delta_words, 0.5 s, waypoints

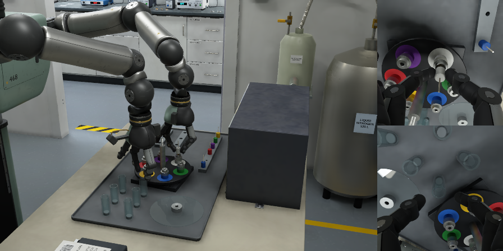R -129 583 1066, 0 100 0, -55 -1 84, 40, tips 0 -30 145, 23 101 131, 0 28 147, -23 101 131. L -31 583 1217, -4 100 -1, 93 4 -36, 11, tips 0 15 145, 23 -86 141, 0 -13 146, -23 -90 140. Base. Camera 670, 0 38 92, 100 0 0

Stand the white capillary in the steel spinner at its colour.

R down 1 close 1t500500500i500502498m500500500r500502498 L down 7 tipaway 0 close 11t500497498i500500500m500505498r500497498 B500500500
